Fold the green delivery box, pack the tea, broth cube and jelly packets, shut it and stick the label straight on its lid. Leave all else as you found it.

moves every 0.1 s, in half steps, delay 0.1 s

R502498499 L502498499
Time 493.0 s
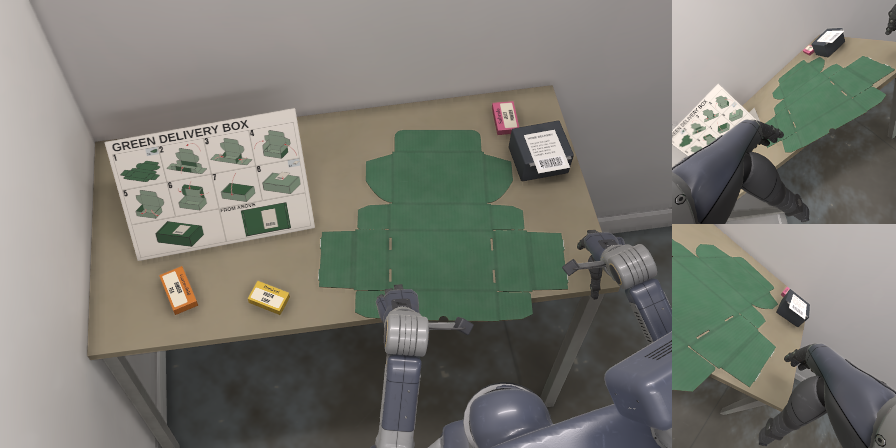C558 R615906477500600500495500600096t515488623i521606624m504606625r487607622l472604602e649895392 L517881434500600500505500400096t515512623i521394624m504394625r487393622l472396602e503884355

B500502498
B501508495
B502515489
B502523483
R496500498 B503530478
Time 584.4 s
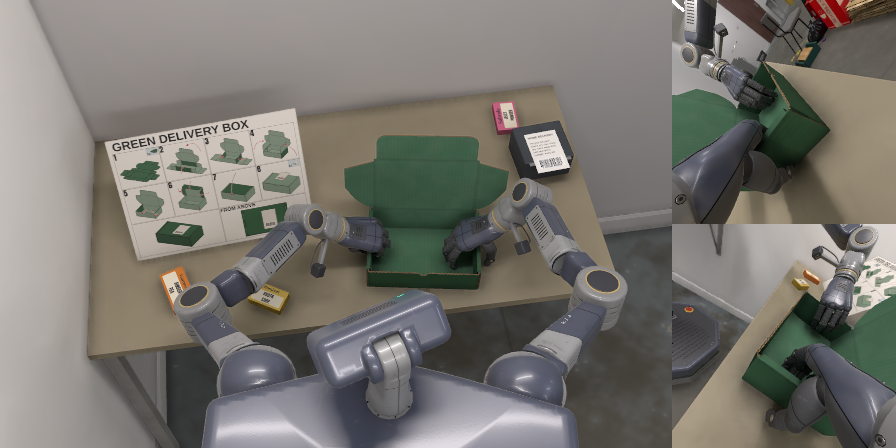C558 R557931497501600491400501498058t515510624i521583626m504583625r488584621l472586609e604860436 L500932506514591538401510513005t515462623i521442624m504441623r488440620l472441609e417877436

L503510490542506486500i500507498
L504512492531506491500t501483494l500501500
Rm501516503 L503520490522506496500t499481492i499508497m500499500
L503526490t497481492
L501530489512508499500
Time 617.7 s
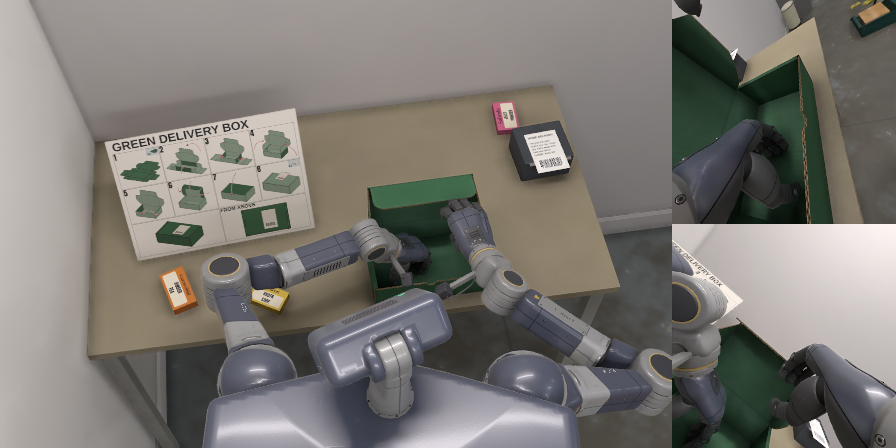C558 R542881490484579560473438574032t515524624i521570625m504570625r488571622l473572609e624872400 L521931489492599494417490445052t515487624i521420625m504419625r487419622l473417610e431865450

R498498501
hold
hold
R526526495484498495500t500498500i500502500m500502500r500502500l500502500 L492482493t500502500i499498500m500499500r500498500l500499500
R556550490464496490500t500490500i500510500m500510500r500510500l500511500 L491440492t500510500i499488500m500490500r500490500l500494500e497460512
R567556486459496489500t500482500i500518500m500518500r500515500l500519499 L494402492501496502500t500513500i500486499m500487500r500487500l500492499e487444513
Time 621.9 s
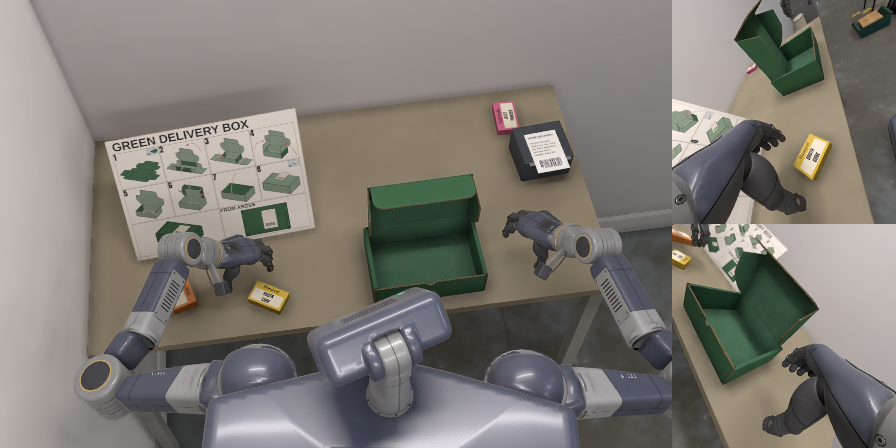C558 R581902488490599513440483579078t515500624i521593626m504593625r488594622l473595607e632855390 L431913480501600500416500445084t515503624i521404625m504404625r487403622l473405607e383859396

L378524508500514503500e505508514
L378524508500514503500e506500531
L378522508501514502500e507494542
L411514505501510502500
L463506501
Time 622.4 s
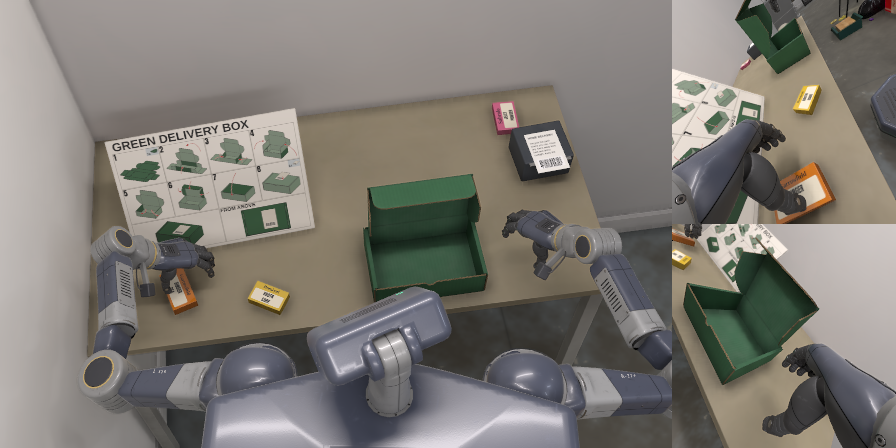C558 R581902488490599513440483579078t515500624i521593626m504593625r488594622l473595607e632854390 L397920483501600500410501457084t515503624i521404625m504404625r487403622l473405607e385860401

L493500498
hold
hold
hold
hold
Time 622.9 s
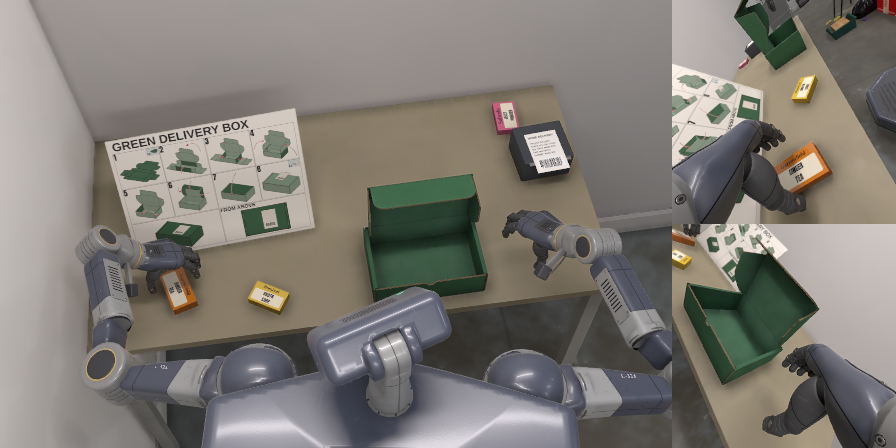C558 R581902488490599513440483579078t515500624i521593626m504593625r488594622l473595607e632854390 L392921483500600500409500459084t515503624i521404625m504404625r487403622l473405607e385860403

R503500500
hold
hold
hold
L500524497500502500500t500494500i500505500m500505500r500504500l500505502
L502548499
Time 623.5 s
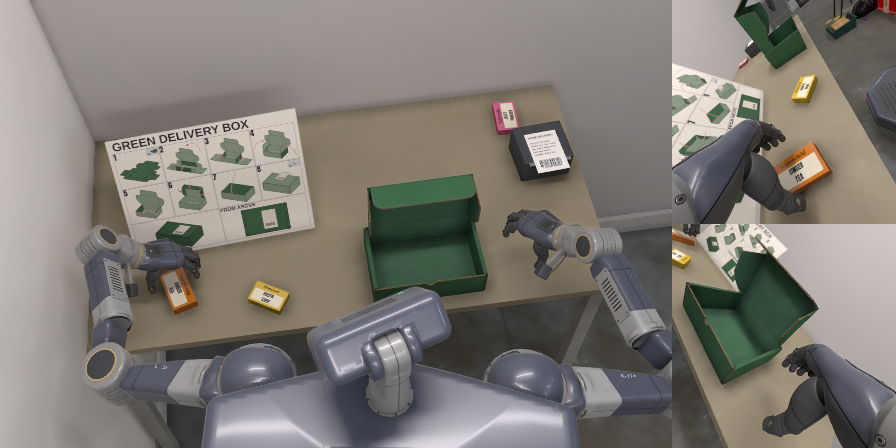C558 R582902488490599513440483579078t515500624i521593626m504593625r488594622l473595607e632855390 L392923483500600500409500459081t515502624i521405626m504405625r487404622l473406607e385861403

L502550499t500494500i500505500m500505500r500504500l500505502
L502538499t500494500i500505500m500505500r500504500l500505501
L500520497t500494500i500505500m500505500r500504500
L500506497t500495500i500505500m500505500r500504500l500503500
Lt500495500i500505500m500505500r500504500l500503500
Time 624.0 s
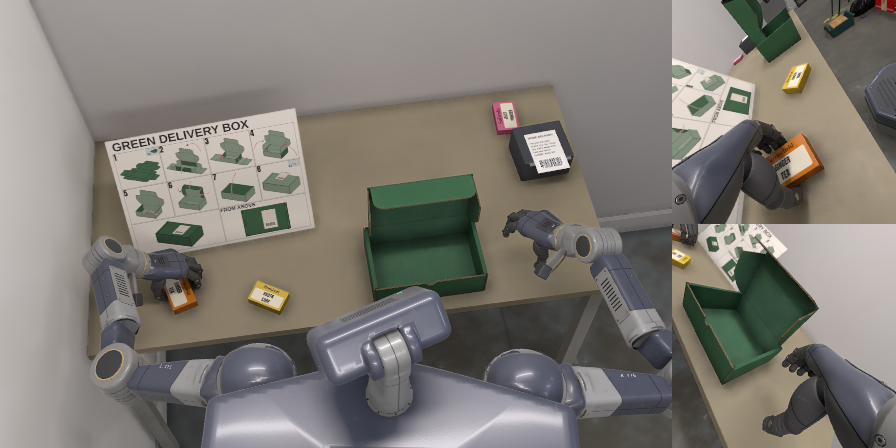C558 R581902488490599513440483579078t515500624i521593626m504593625r488594622l473595607e632855390 L392931483500600500409500459064t515492624i521413625m504413625r487410622l473414610e388865405

Lt500495500i500505500m500505500r500504500l500503500
Lt500495500i500505500m500505500r500505500l500503500
Lt500496500i500505500m500505500r500505500l500503500
Lt500501500i500501500m500505500r500505500l500503500
Lt500497500i500501500m500500499r500507500l499503500
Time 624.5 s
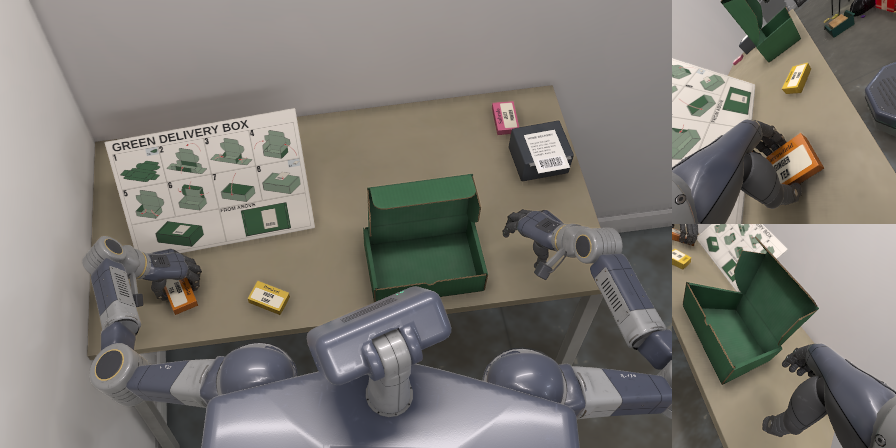C558 R582902488490599513440483579078t515500624i521593626m504593625r488594622l473595607e632855390 L392932483500600500409500459053t515488624i521419626m504420625r487418622l473419610e388865405

Lt500492500i500503500
Lt500487499i500505500m500501500
Li500505499r500502499
Lt500488499i500507499m500504500l500502500
L500494500
L502468499r500502500e492480499
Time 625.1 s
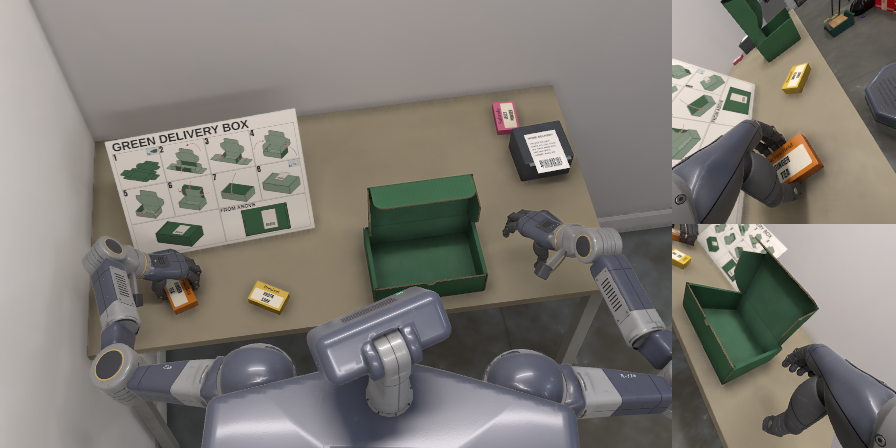C558 R582902488490599513440483579078t515500624i521593626m504593625r488594622l473595607e632855390 L392932483500600500409500459051t516486624i521420625m504420625r487421622l472422610e388865405

L503438498e486468491
L514420495500496500500e483464481
L535418496500490500500
L571442494500482500500
L604470491500474500500e491496459
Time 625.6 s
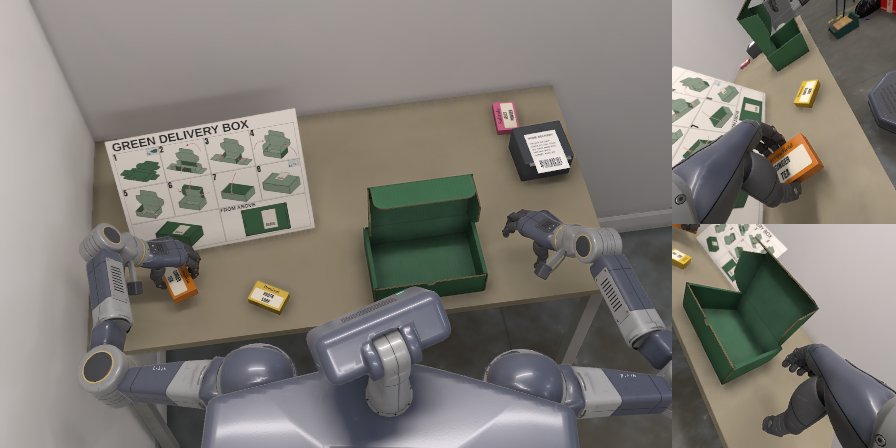C558 R581902488490599513440483579078t515500624i521593626m504593625r488594622l473595607e632855390 L396916483500600500410500456051t516486625i521420625m504420625r487421622l472423610e384858400

L620482489500470500500e492494463
L623482489502468499500e495490476
R502498499 L623482489500466497500e495482494
L626482490500466497500t499488498r501502500
L626482490502468499500
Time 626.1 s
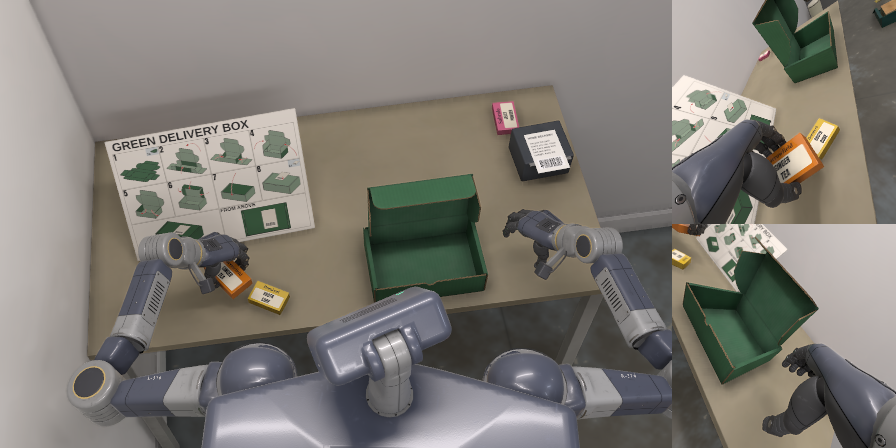C558 R582902488490599513440483579078t515500624i521593626m504593625r488594622l473595607e632855390 L427910481499600500426499432051t516486625i521420625m504420625r487421622l472423610e382855392

L624482488500468500500
L623482489499466498500
L623482489500466497500
L621484490500466497500
L620484492502466499500e565520621
